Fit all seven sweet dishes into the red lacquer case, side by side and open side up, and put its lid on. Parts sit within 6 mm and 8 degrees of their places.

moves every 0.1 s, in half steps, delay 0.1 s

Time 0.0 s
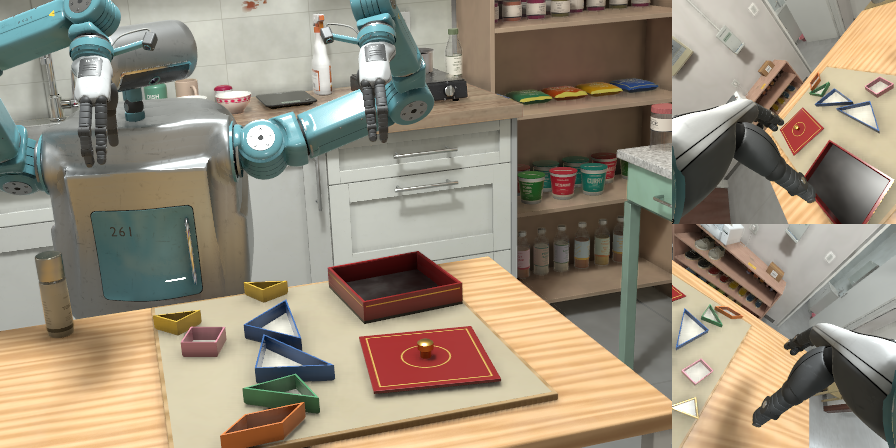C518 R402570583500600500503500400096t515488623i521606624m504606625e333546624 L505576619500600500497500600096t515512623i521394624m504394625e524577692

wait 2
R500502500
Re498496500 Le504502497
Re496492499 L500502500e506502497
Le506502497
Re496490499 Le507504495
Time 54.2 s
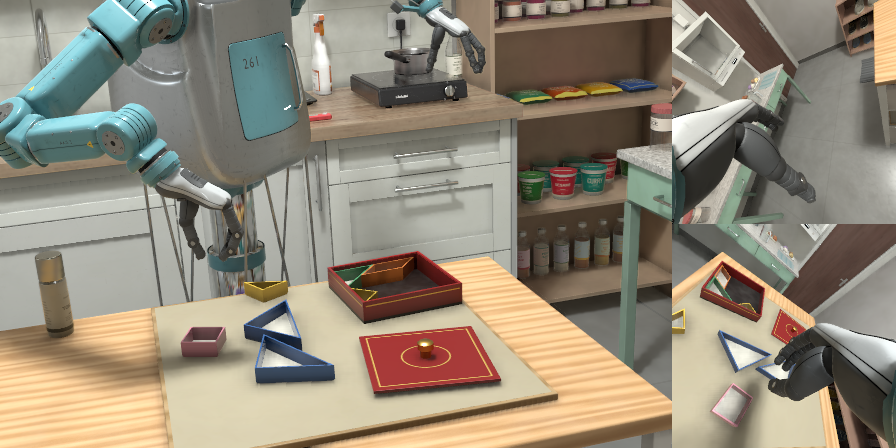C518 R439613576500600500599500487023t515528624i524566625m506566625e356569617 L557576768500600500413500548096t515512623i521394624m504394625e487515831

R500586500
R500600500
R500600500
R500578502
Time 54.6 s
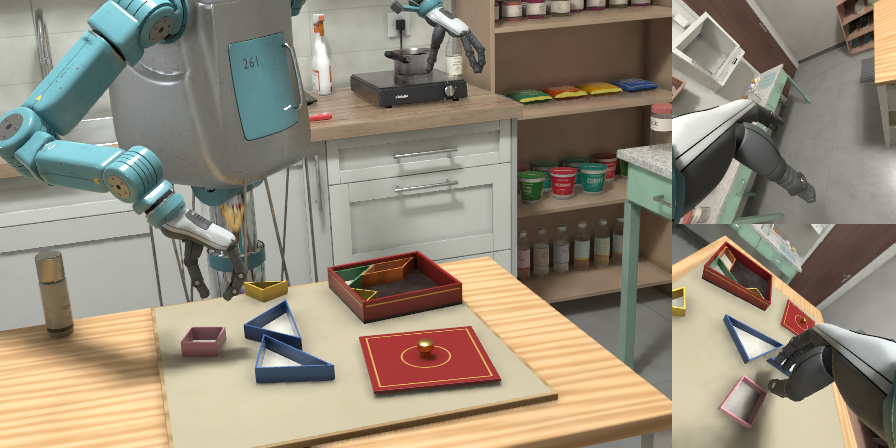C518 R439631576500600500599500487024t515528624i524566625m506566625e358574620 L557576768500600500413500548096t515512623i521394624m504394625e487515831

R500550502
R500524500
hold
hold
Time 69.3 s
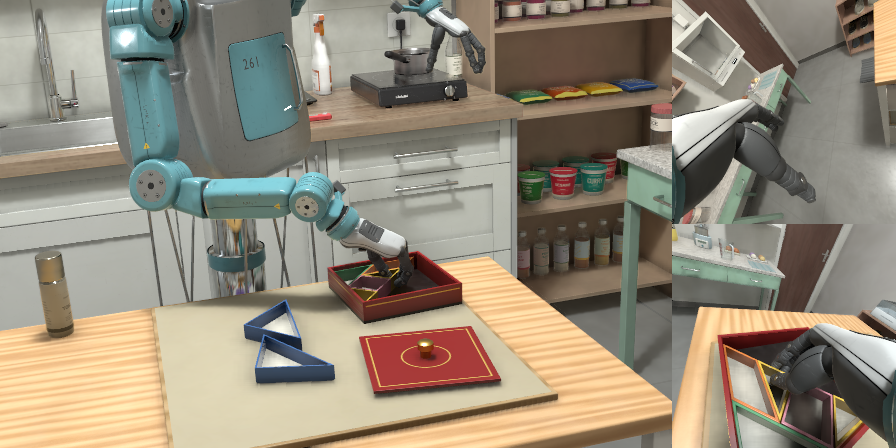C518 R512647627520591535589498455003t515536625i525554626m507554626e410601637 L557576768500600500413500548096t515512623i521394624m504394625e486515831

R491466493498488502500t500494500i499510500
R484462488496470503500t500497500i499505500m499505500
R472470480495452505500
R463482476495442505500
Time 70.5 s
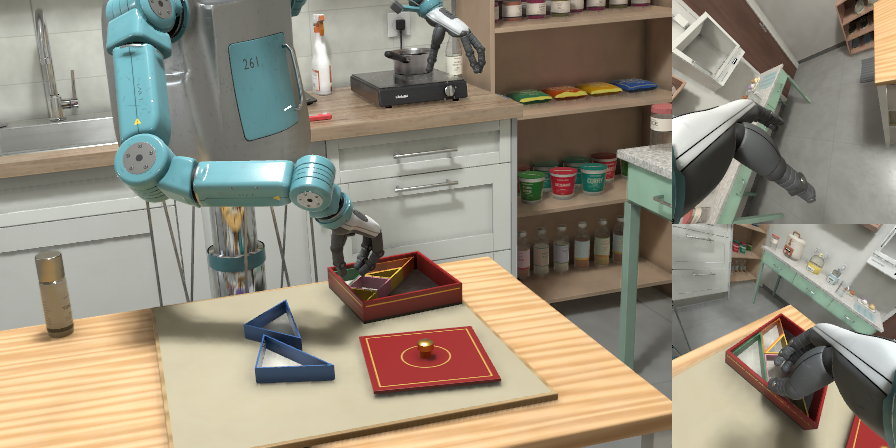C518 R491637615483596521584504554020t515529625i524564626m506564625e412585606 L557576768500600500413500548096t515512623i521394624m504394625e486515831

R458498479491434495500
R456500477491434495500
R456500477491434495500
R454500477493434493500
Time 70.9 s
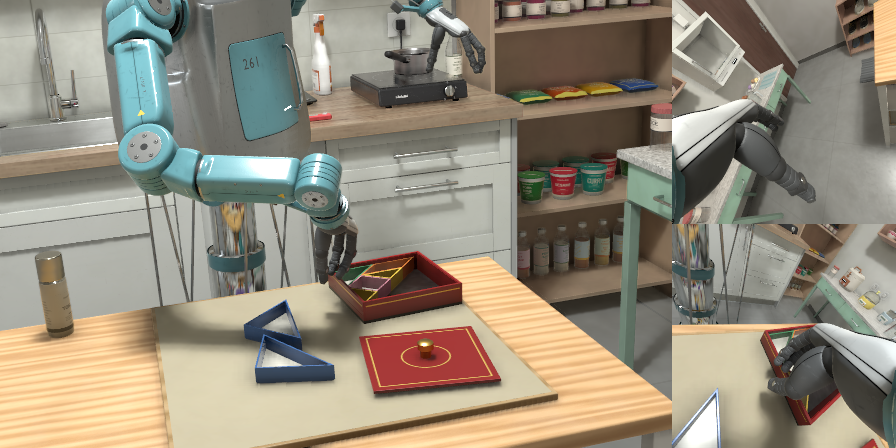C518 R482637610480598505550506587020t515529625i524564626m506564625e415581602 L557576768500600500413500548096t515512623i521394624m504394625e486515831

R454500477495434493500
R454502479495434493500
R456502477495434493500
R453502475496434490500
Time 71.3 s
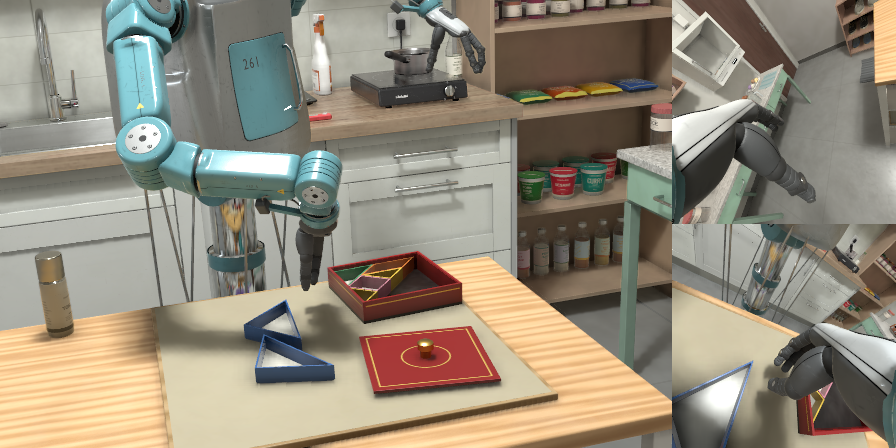C518 R472637604486599492504509600020t515529625i524564626m506564625e415577599 L557576768500600500413500548096t515512623i521394624m504394625e486515831

R453504475498434490500
R451506476501434492500
R453506475501434492500
R455508475503434491500
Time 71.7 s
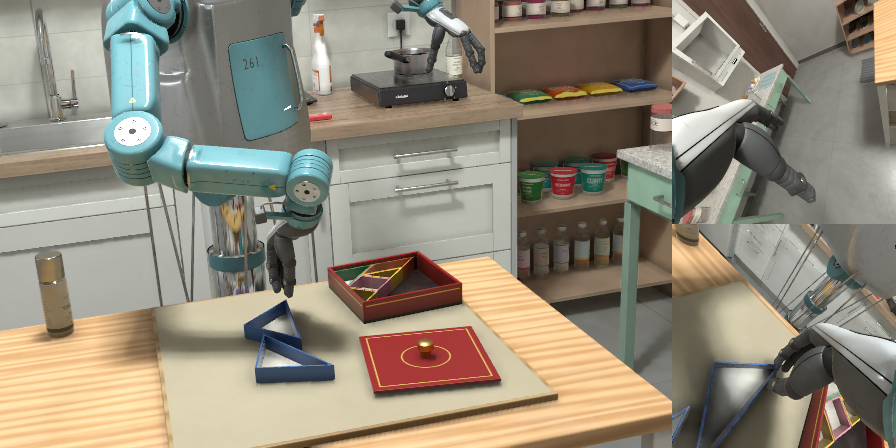C518 R463638599499599486457512590020t515529625i524564626m506564625e410574596 L557576768500600500413500548096t515512623i521394624m504394625e486515831

R458510477503440491500
R464510480503450493500
R475512486503464495500
R485512492502478498500
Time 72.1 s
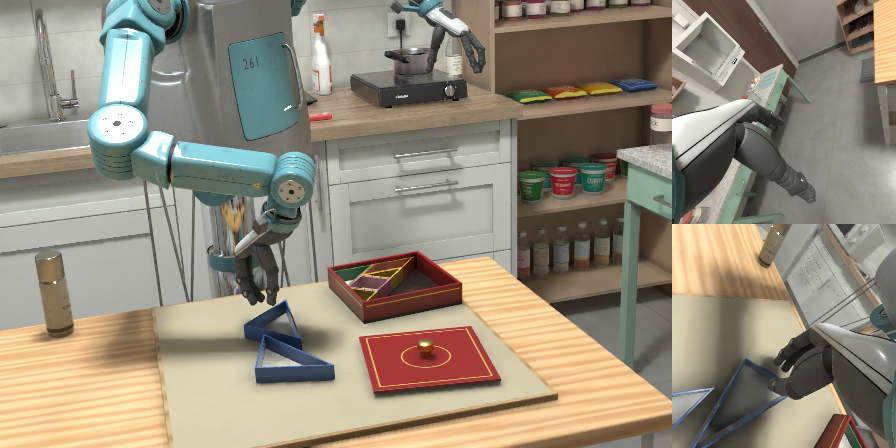C518 R454640594510599490424514563020t515529625i524564626m506564625e404571593 L557576768500600500413500548096t515512623i521394624m504394625e486515831

R493508495500490500500
hold
hold
hold
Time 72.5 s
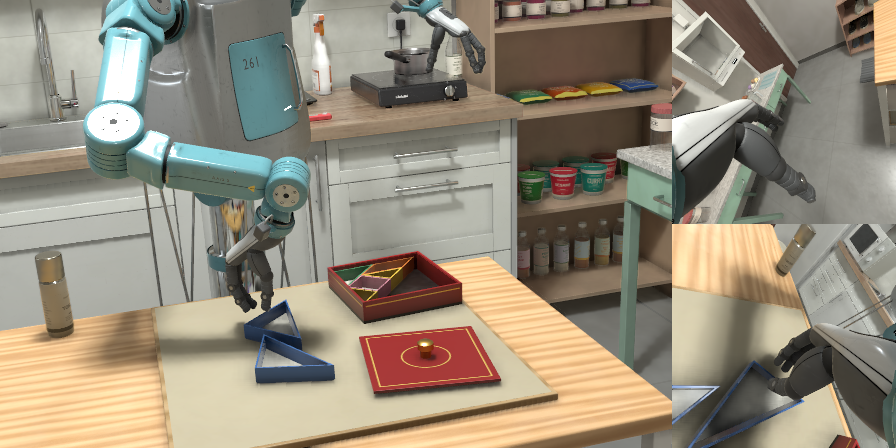C518 R452642593512599492418515555020t515529625i524564626m506564625e403570593 L557576768500600500413500548096t515512623i521394624m504394625e486515831

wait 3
R502500502
hold
R500500500
hold
R500502498t500504500i500496500m500497500
R500518498500500498500t500506500i500494500m500495500
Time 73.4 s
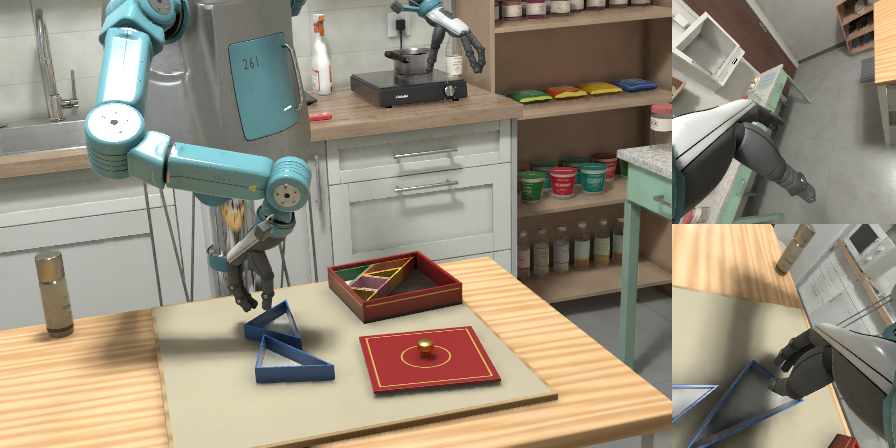C518 R453642593512599492418515555020t515529625i524564626m506564625e404570593 L557576768500600500413500548096t515512623i521394624m504394625e486515831

R498532500t500506500i500494500m500495500
R498532500t500505500i500493500m500494500
R500522500t500505500i500493500m500494500
R500512500t500505500i500493500m500494500
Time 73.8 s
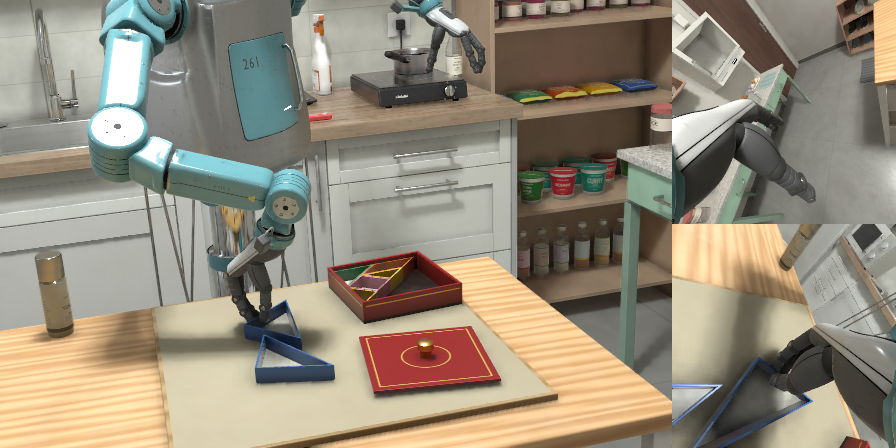C518 R453647593513599492418515555006t516536625i524556626m506558626e404572594 L557576768500600500413500548096t515512623i521394624m504394625e486515831

R500506500t500505499i500495499m500494499
Rt500502499m500499499
R500502500t500508497i499495498m500497498
Rt501514495i498492497m499495497
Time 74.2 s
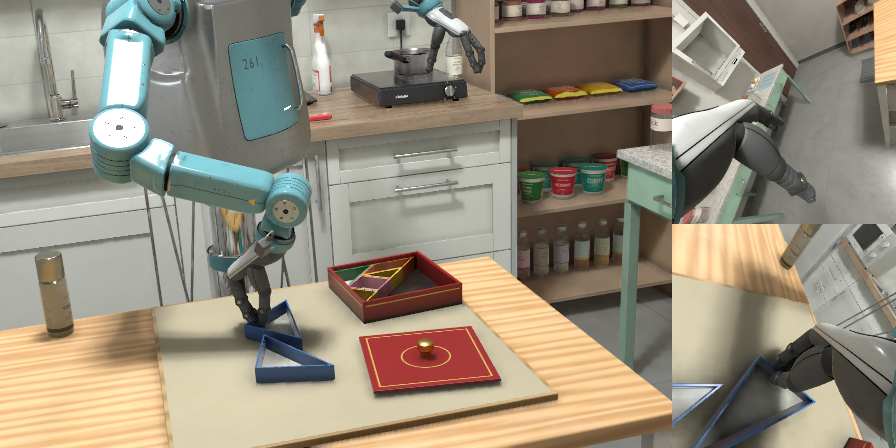C518 R452649593513599492418515555000t515538624i525552626m506553625e405573594 L557576768500600500413500548096t515512623i521394624m504394625e486515831

Rt502518493i497491496m499493496
Ri497491496
Ri497491496m500494497
hold
hold
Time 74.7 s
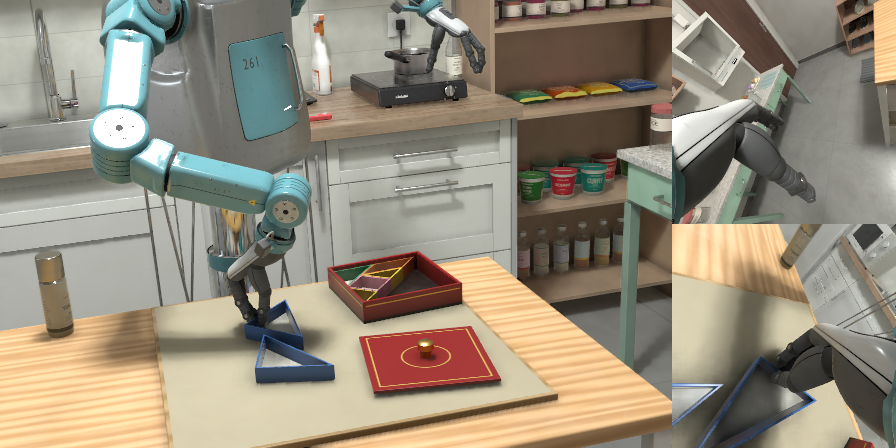C518 R452649593513599492418515555000t515539624i524552626m506553624e404573594 L557576768500600500413500548096t515512623i521394624m504394625e486515831

R502490502
R507478503500504500500
R524464508500514500500
R543458515500526500500
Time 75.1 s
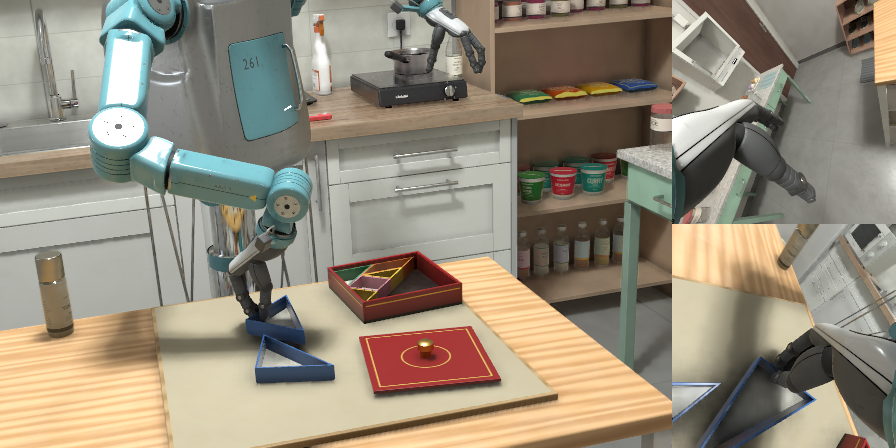C518 R454646593513599491419515557000t515539624i524552626m507553625e404572594 L557576768500600500413500548096t515512623i521394624m504394625e486515831

R565458524500538500500
R578464530500546500500
R583472533500550500500
R585480533500552500500
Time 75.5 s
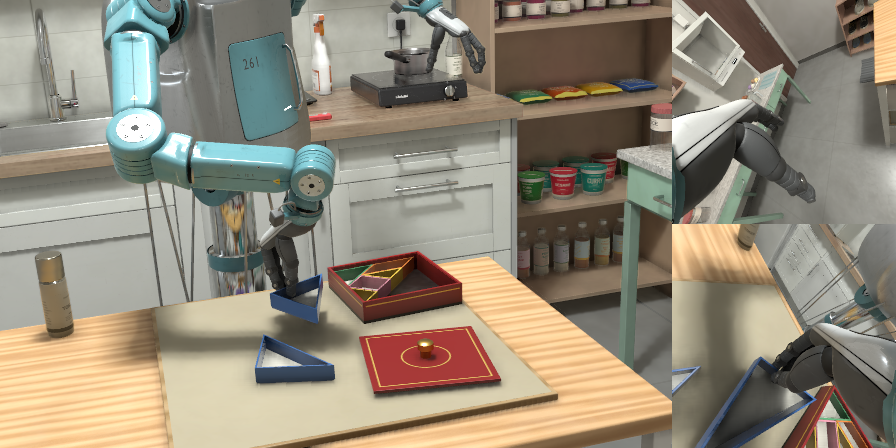C518 R468637599510599488439515578000t515539624i524552625m507553625e412573595 L557576768500600500413500548096t515512623i521394624m504394625e486515831

R585486533500552500500
R584488531500552498500
R586490530500552498500
R585494533500552500500
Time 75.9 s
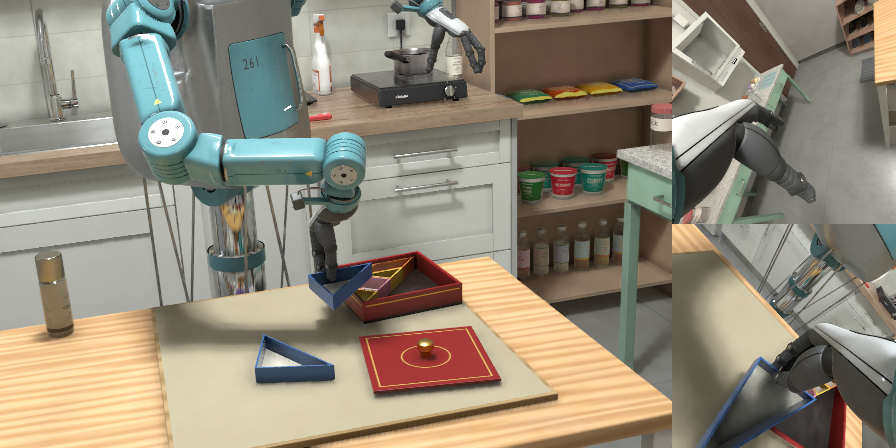C518 R485634605504599485473515595000t515539624i524552625m507553625e424576600 L557576768500600500413500548096t515512623i521394624m504394625e486515831

R585496533498552500500
R584498531498552498500
R584500531500550498500
R582502531500548498500
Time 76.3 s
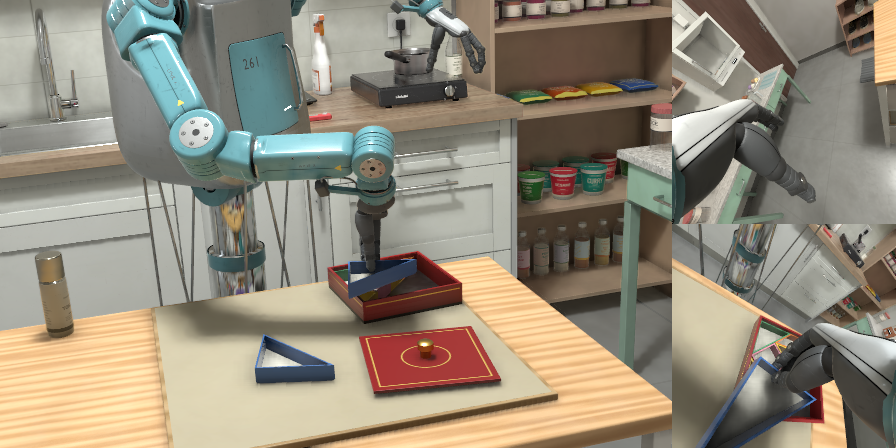C518 R503634612498599485511516598000t515539624i524552625m507553625e435577606 L557576768500600500413500548096t515512623i521394624m504394625e486515831

R571506527500544500500
R558508521500536500500
R539512514500524498500
R524510508498514498500
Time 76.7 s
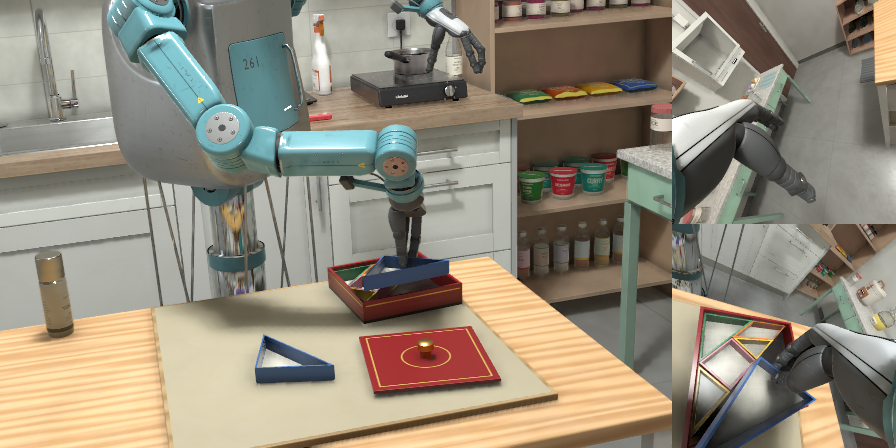C518 R517635617493599486539515591000t515539624i524552625m507553625e445576612 L557576768500600500413500548096t515512623i521394624m504394625e486515831

R511506502
R502502502
hold
hold
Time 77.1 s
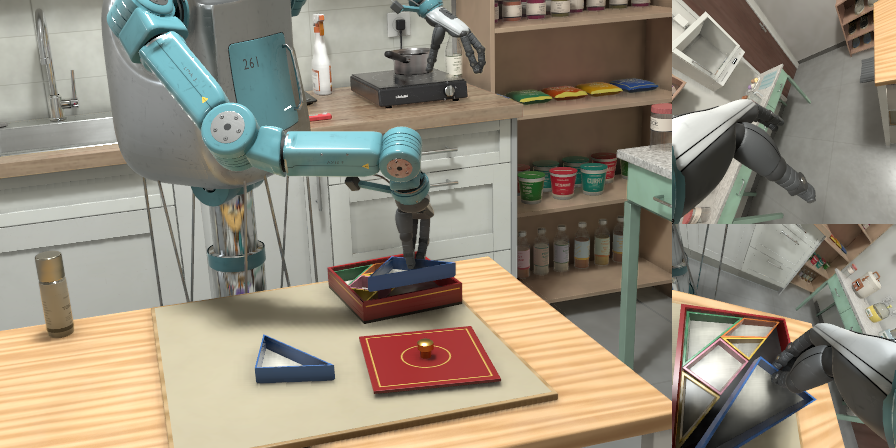C518 R519636618493599486543516589000t515539624i524552625m507553625e447576614 L557576768500600500413500548096t515512623i521394624m504394625e486515831

hold
hold
R500500500502504498500
R500502498504506497500
R500506498506506497500
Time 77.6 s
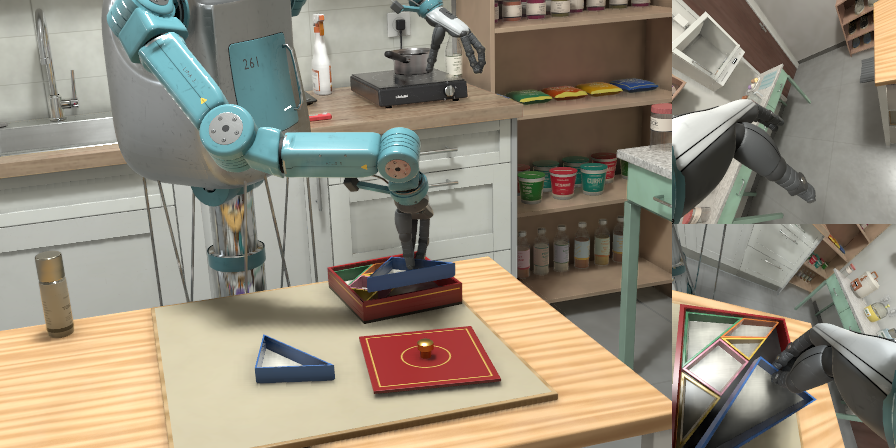C518 R519637618494599487544515588000t515539624i524552625m507553625e446577614 L557576768500600500413500548096t515512623i521394624m504394625e486515831

R500510498506506497500
R500518500
R498526500
R500532500
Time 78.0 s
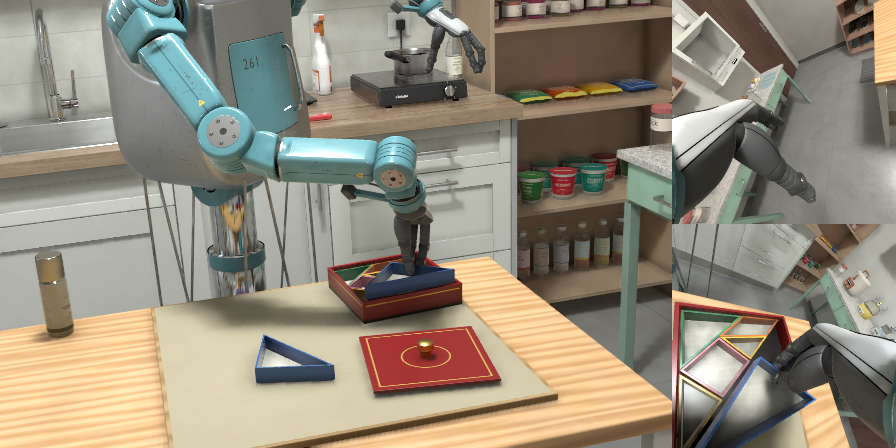C518 R519640618495599490547511587000t515539624i524552625m507553625e445578614 L557576768500600500413500548096t515512623i521394624m504394625e486515831

R500534498
R500528498
R500518498
R500510498
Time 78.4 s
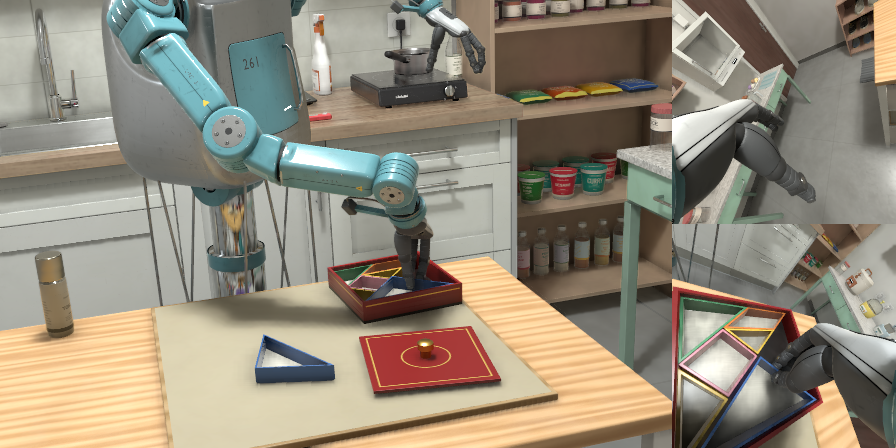C518 R519646618495599490547511587000t515539624i524552625m507553625e447578617 L557576768500600500413500548096t515512623i521394624m504394625e486515831

R500506498
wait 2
Rt503513496i498493498m499495498
R500502500t501504498i499498499m500498499
Rt500499500i500501500m500501500
Rt500499500
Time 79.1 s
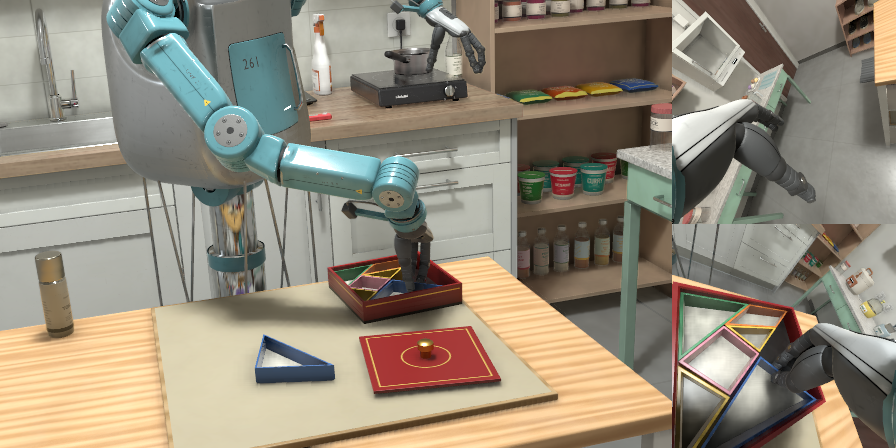C518 R519647617495599490547511587000t515538624i524552626m507553625e448578617 L557576768500600500413500548096t515512623i521394624m504394625e486515831

Rt500499500i500502500m500502500
R498498500t500498500i500503500m500503500
R498490500t500494500i501510501m500507500
R498480498500502500500t500489500i500513500m500511500
R494464489502508500500t500492500i500510499
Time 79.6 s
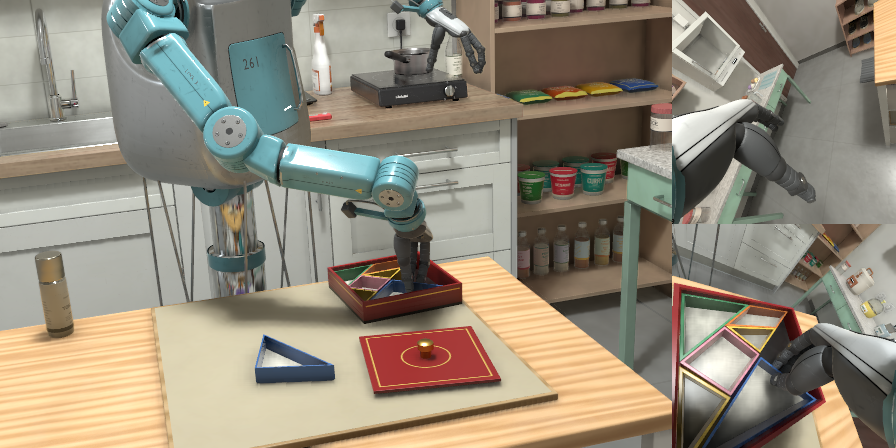C518 R519646617495599489547512587007t515535624i524557626m507557625e447578617 L557576768500600500413500548096t515512623i521394624m504394625e486515831

R484454478502518502500i499505499
R467460459505538503500
R450474441507554503500
R441484429508564501500
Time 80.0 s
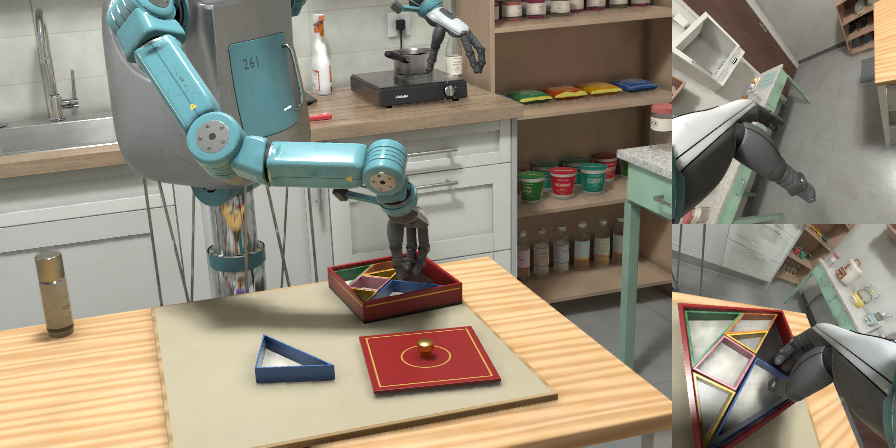C518 R515638613493599492560511580024t515528624i524566625m507566625e439580612 L557576768500600500413500548096t515512623i521394624m504394625e486515831

R441488427508566501500
R441492427508566501500
R439496427508566501500
R439498427508566499500
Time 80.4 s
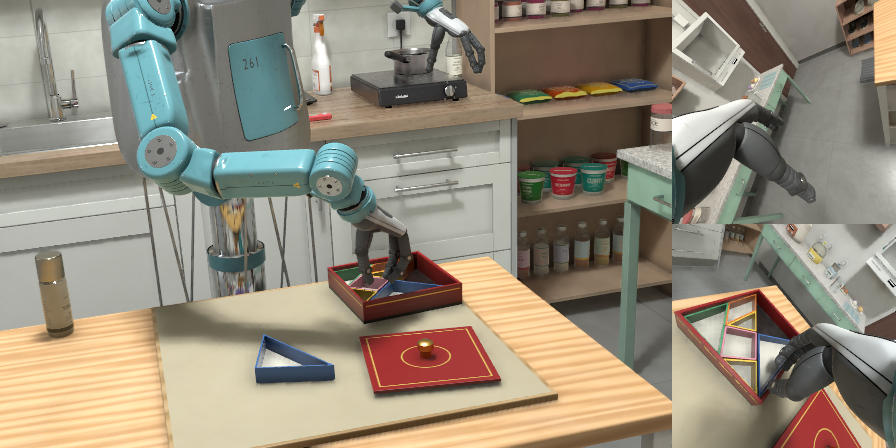C518 R503635598491600502590508544024t515527624i524567625m507566625e420583606 L557576768500600500413500548096t515512623i521394624m504394625e486515831

R439498427508566497500
R437500427508566497500
R437500427508566497500e435506513
R439502427507564495500
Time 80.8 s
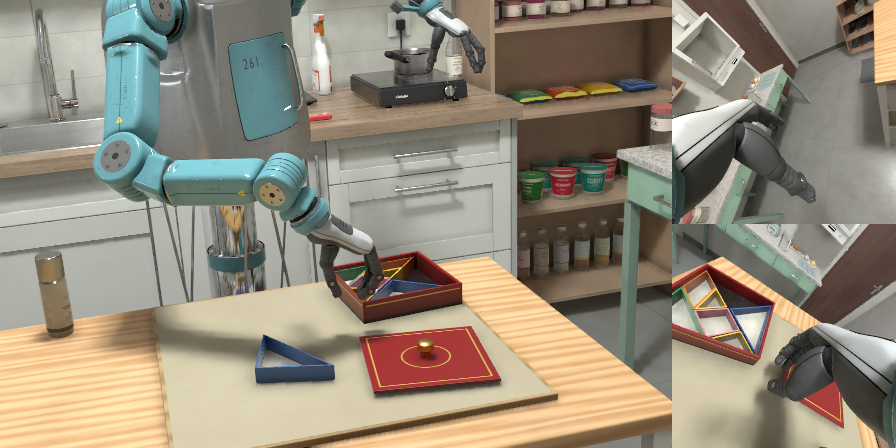C518 R490635582496599512600505497024t515527624i524567625m507566625e403584605 L557576768500600500413500548096t515512623i521394624m504394625e486515831

R438506429505564495500
R438508431505564495500
R440508435503562493500
R450510443501554494500
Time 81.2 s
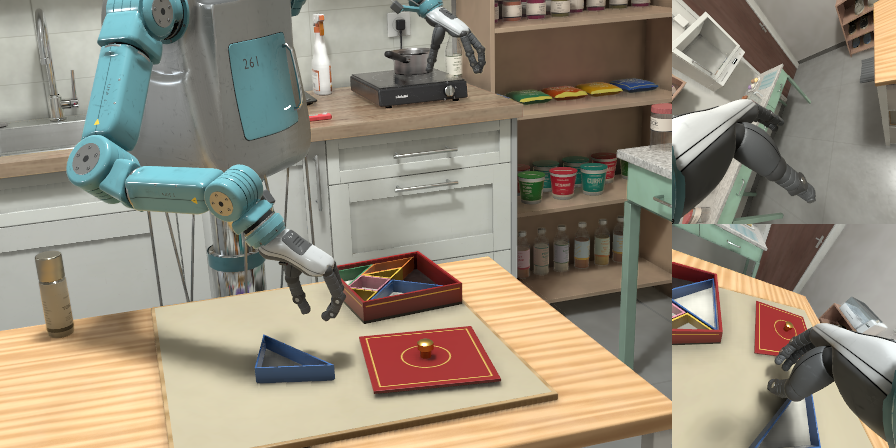C518 R477636567507598516587502451024t515527624i524567625m507566625e392586609 L557576768500600500413500548096t515512623i521394624m504394625e486515831

R460512456501542496500
R473516470502528498500
R485514482500516498500
R495508493500508500500
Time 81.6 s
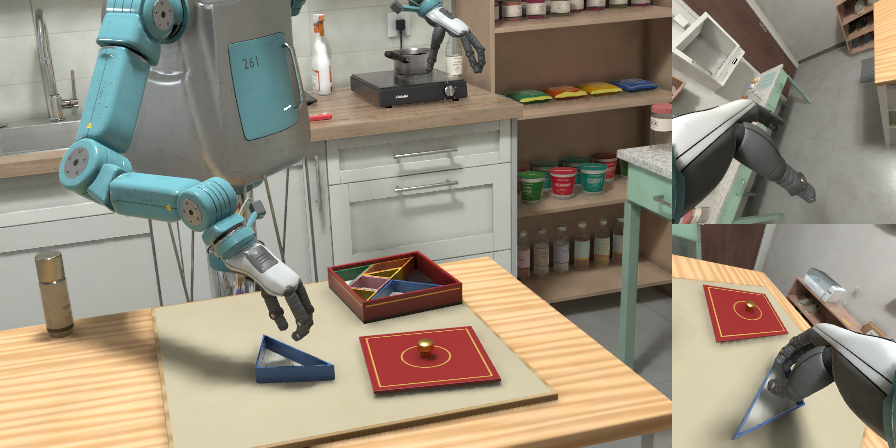C518 R468638557515598514568500426024t515527624i524567625m507566625e388588613 L557576768500600500413500548096t515512623i521394624m504394625e486515831

hold
hold
hold
Rt500499501i500502501
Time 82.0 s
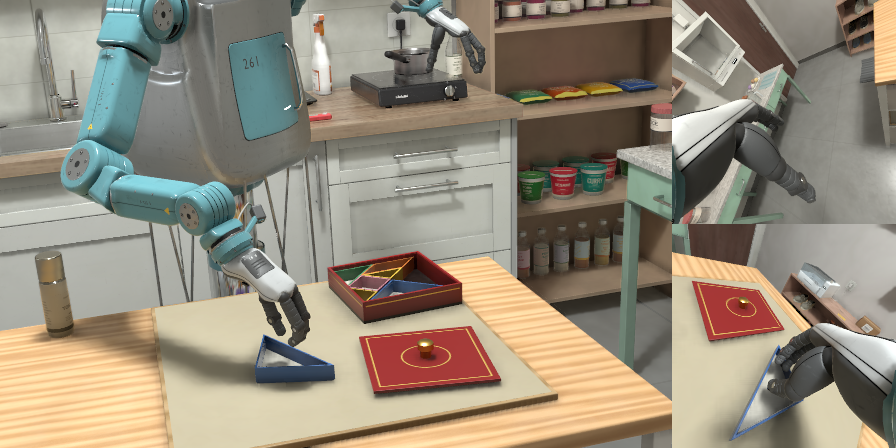C518 R468639556516598514565500424024t515527624i524567625m507566625e388588614 L557576768500600500413500548096t515512623i521394624m504394625e487515831

Rt499491502i499511503m499493496
Rt500477502i497524502m498482478
Rt500467499i495530499m499480463
Rt501469497i495528496m501488460
Ri494516496m501495472
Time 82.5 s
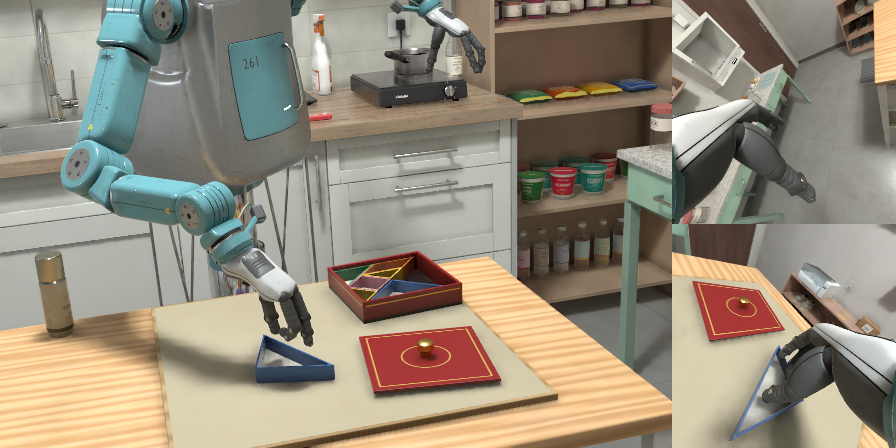C518 R468639556516598514565500424047t515507627i521589628m505548603e388588614 L557576768500600500413500548096t515512623i521394624m504394625e487515831

Rm500498489
Ri498502499m500499494
hold
Rt500504501i505500501m500496499
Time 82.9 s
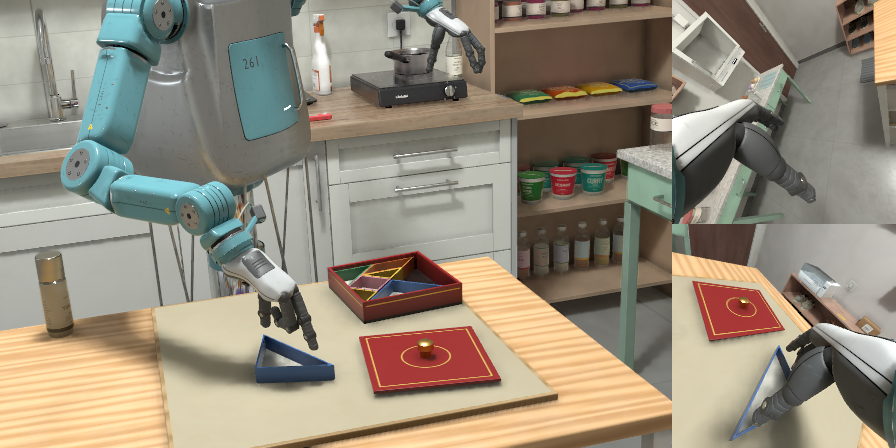C518 R468639556516598514565500424071t516488623i515605624m506543577e388588614 L557576768500600500413500548096t515512623i521394624m504394625e487515831

Rt500505501i505499501m500496499
Rt500505501i505500501m500496499
Rt500505501i502503499m500496499
Rt500506501i501504499m500496499
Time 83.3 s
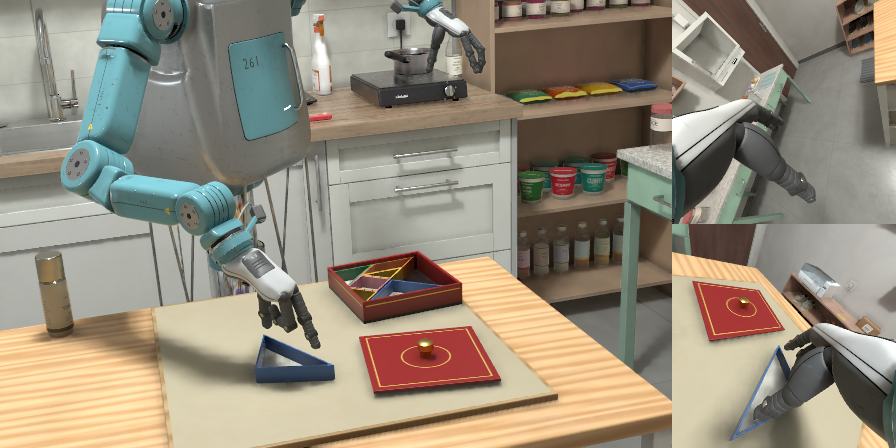C518 R468639556516598514565500424065t516492624i520604625m506540574e388588614 L557576768500600500413500548096t515512623i521394624m504394625e487515831

Rt501506500m500497498
Rt501505500
Rt500504500i500498501
Rt500502500
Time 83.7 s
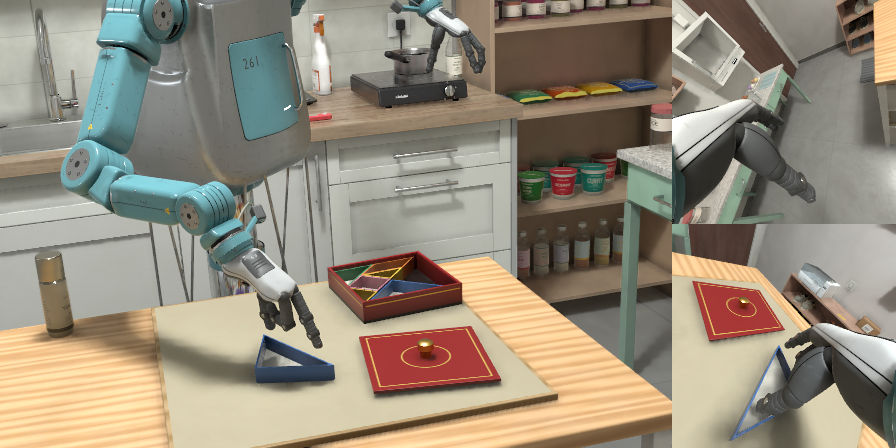C518 R468639556516598514565500424057t517500625i521608623m506536572e388588614 L557576768500600500413500548096t515512623i521394624m504394625e487515831

hold
Ri500501500
hold
Ri501502499
R500506500i501500500
R500518500i500501500
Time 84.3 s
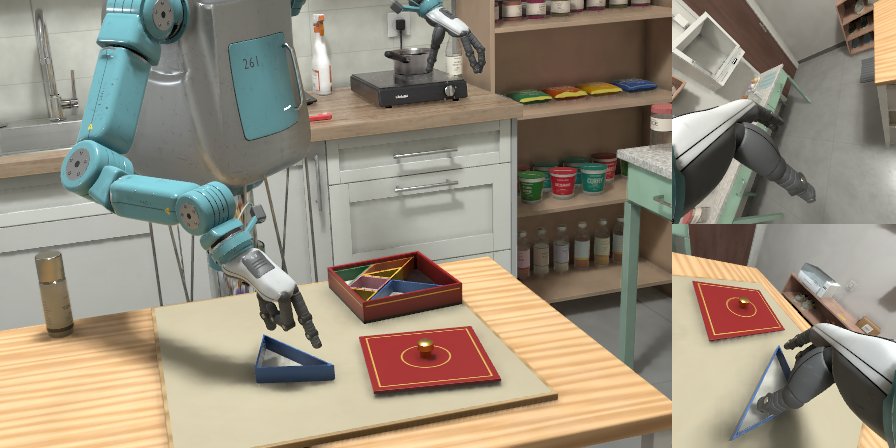C518 R468639556516598514565500424054t517501625i522605624m506536572e388588614 L557576768500600500413500548096t515512623i521394624m504394625e487515831

R500532500498500500500i500502499
R500542500i500501499
R500542500i500498501
R500532500i500494501
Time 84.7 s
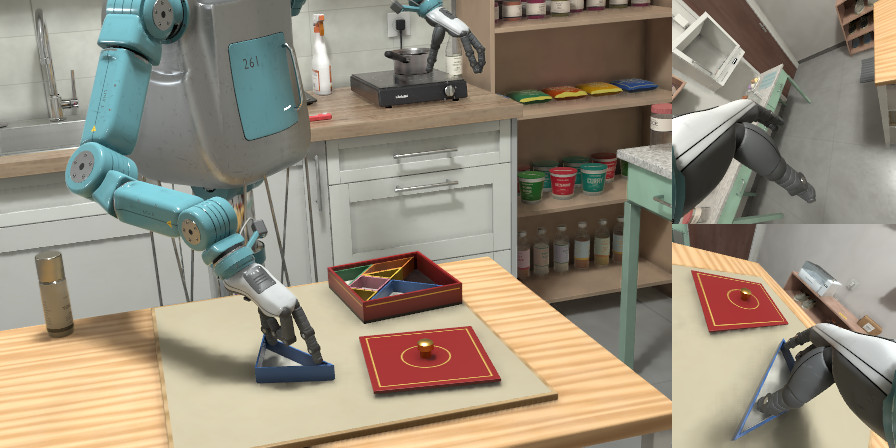C518 R468646556516598513565499424055t517501625i522607624m506536572e390589615 L557576768500600500413500548096t515512623i521394624m504394625e487515831

R499528504i500490503
hold
Rt500501500
hold
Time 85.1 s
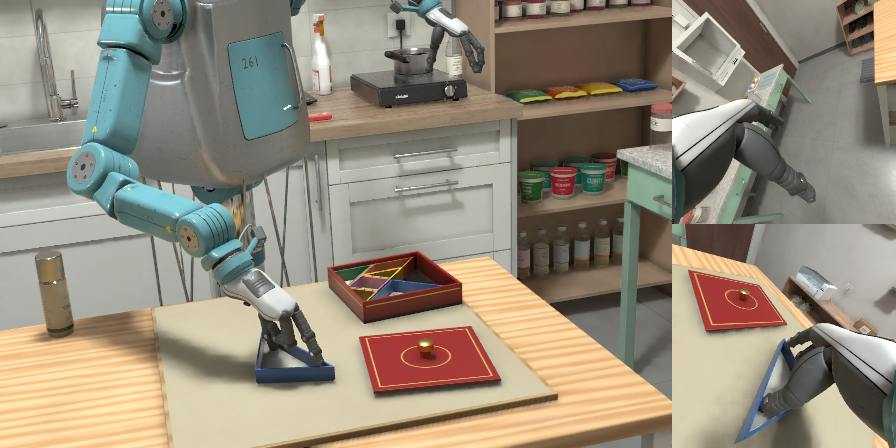C518 R468647555519598510565495424056t516501625i522607624m506536572e390590616 L557576768500600500413500548096t515512623i521394624m504394625e487515831

Rt500502499i499491502
R497522507
R497516507
R497510507
R497504507t500499501
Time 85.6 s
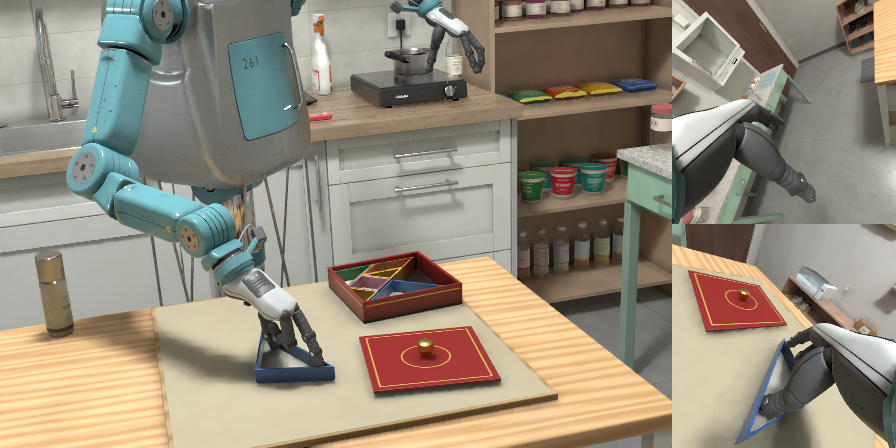C518 R468647555519598510565495424053t517503624i522607623m506536572e390590616 L557576768500600500413500548096t515512623i521394624m504394625e487515831

R497500505
R496498503
Ri499493502
R498502502i499493501
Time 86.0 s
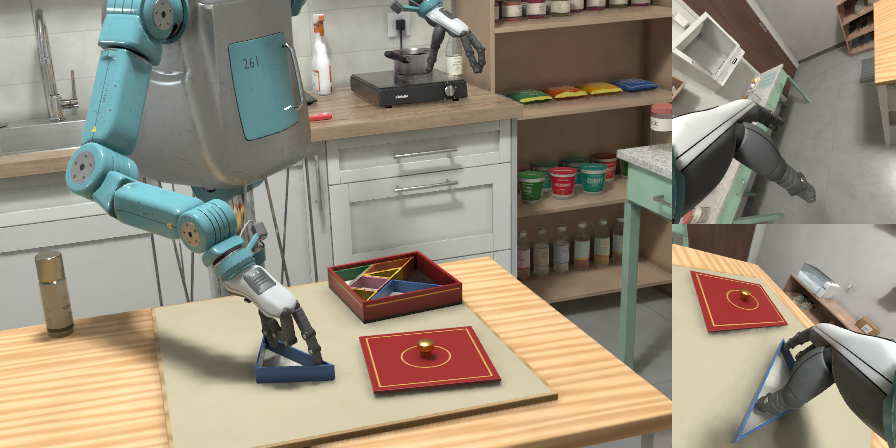C518 R468646556517598512565498424052t516502625i522601625m506536572e390590616 L557576768500600500413500548096t515512623i521394624m504394625e487515831

hold
R500500500500500500500i500500499
Ri500496500
hold
hold
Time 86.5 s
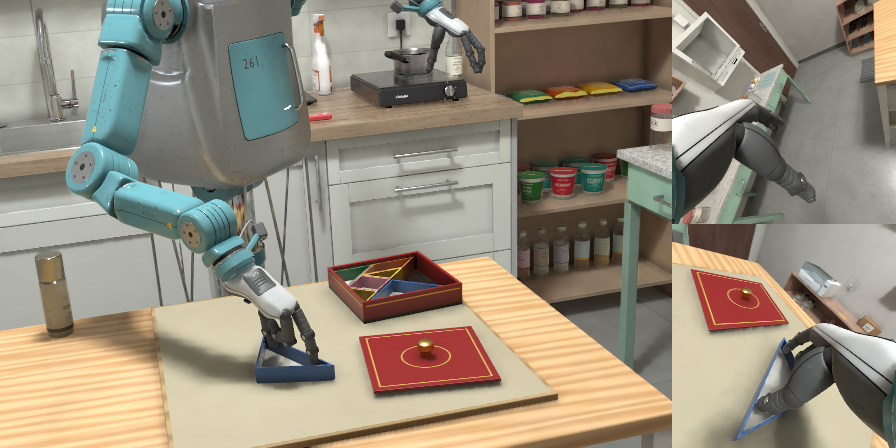C518 R468646556516598513565499424049t517502625i521596625m506536572e390590615 L557576768500600500413500548096t515512623i521394624m504394625e486515831

hold
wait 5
R500508500
R500518500502500500500
R500518500
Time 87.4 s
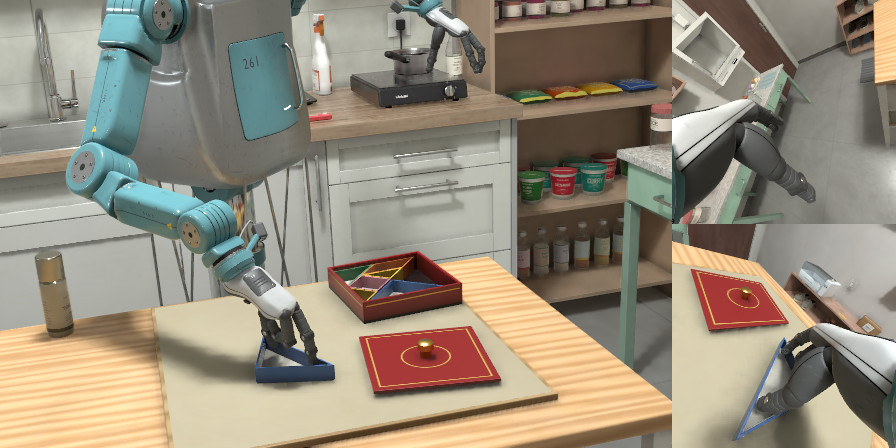C518 R467647556516598513565499424047t517502625i521592626m506536572e390590615 L557576768500600500413500548096t515512623i521394624m504394625e487515831

R502514500
hold
hold
hold
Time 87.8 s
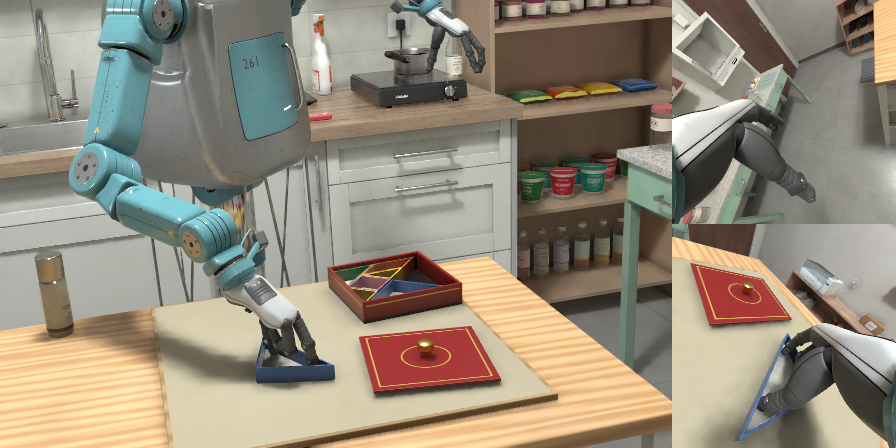C518 R468650556516598514565500424047t517502625i521592626m506536572e391590615 L557576768500600500413500548096t515512623i521394624m504394625e487515831

Rt501487499i500504500
Rt502482497i501513498
Rt502480495i501513498
Rt500483493i501512497
Rt500482492i501512496
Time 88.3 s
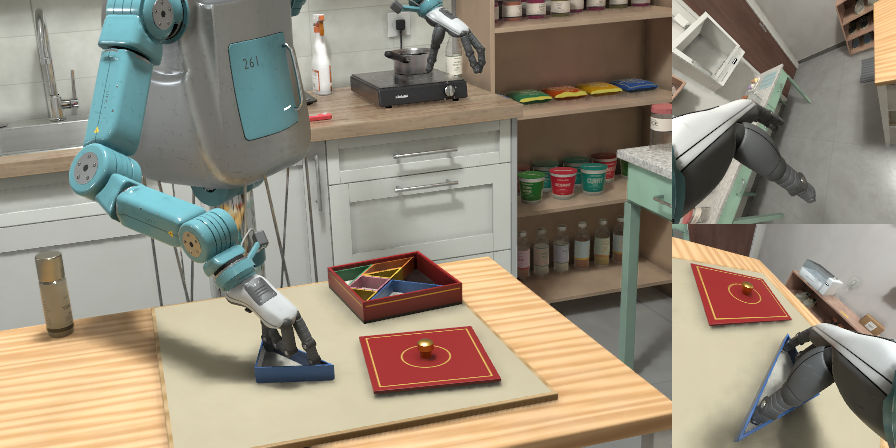C518 R468650556516598513565500424067t518487623i522602625m506536572e391590615 L557576768500600500413500548096t515512623i521394624m504394625e487515831

Rt499482490i500517493
Rt500483491
Rt501483490
Rt501482489
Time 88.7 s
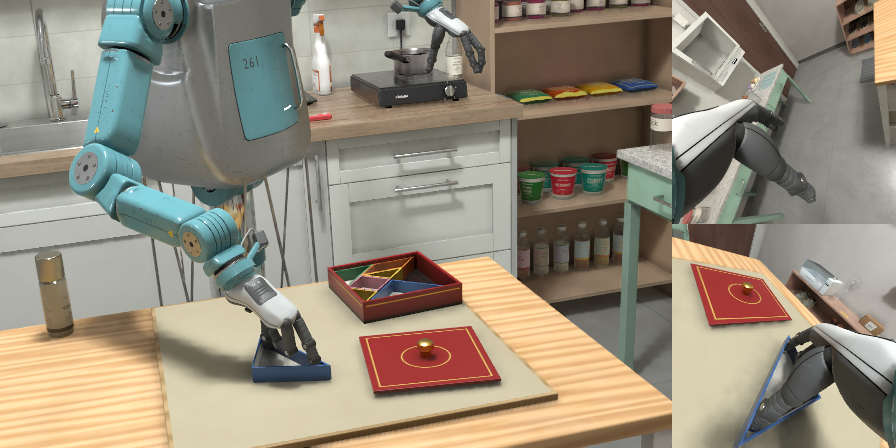C518 R468650556516598513565500424071t518483621i522601625m506536572e391590616 L557576768500600500413500548096t515512623i521394624m504394625e487515831

hold
hold
R498500500500500502500
hold
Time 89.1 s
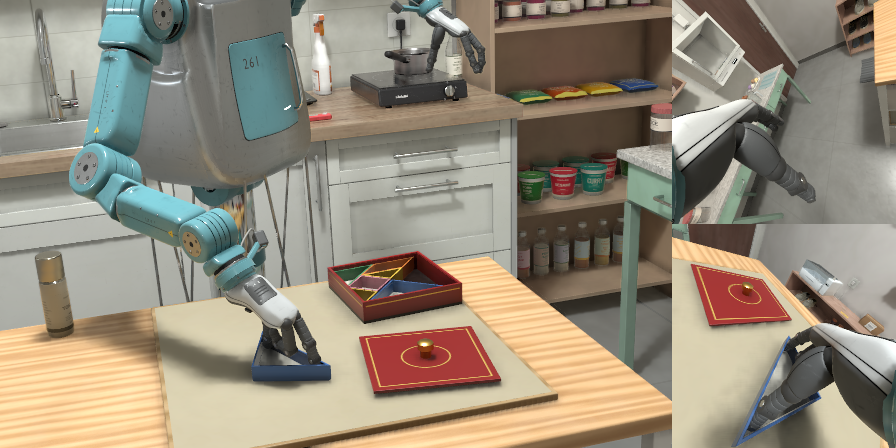C518 R468649556516598513565499424071t520482621i521601625m506536572e391590616 L557576768500600500413500548096t515512623i521394624m504394625e487515831

R500502500
hold
R500500500
R502490502
